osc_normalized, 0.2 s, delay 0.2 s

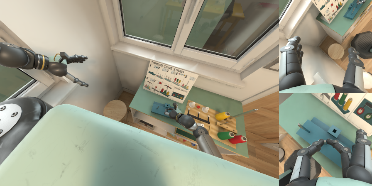R 456 -116 90, 52 40 -76, 64 -77 3, 3, tips 0 -12 145, 23 86 142, 0 9 146, -23 86 142. L 354 422 463, 56 -36 -75, -80 -49 -36, 126, tips 0 76 145, 23 -74 147, 0 -74 147, -23 -74 147. Base. Camera 115 23 837, 48 16 -86, 32 -95 0

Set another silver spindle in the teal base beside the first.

[-0.034, -0.037, 0.060, 0.000, 0.000, 0.000, 0.92, 0.000, 0.000, 0.000, 0.000, 0.000, 0.000, 0.000, 0.000, 0.000, 0.000, 0.000, 0.000, 0.002, 0.001, -0.001, 0.000, 0.000, 0.000, -1.00, 0.000, 0.000, 0.000, 0.000, 0.000, 0.000, 0.000, 0.000, 0.000, 0.000, 0.000, 0.000, 0.000, 0.000, 0.000]
